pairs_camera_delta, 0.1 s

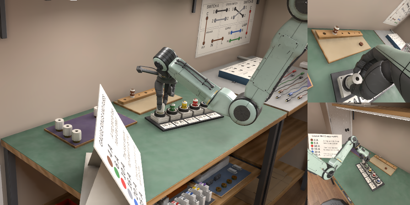R 31 3 1662, -8 92 38, 21 -36 91, 30, tips 20 30 149, 32 78 150, 8 79 150, -13 52 67. Base. Camera 723, 8 -92 -38

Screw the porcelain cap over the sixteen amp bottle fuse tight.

position x=+1 y=+0 z=+0 rotation rx=+1.5 ry=-17.0 rz=-7.1 grip=+5 thumb thumb_x=-1 thumb_y=-3 thumb_z=+0 index index_x=+0 index_y=+4 index_z=+0 middle middle_x=+0 middle_y=+4 middle_z=+0 ring ring_x=+0 ring_y=+0 ring_z=+0 | base forward=+0 left=+0 turn_left=+0.0
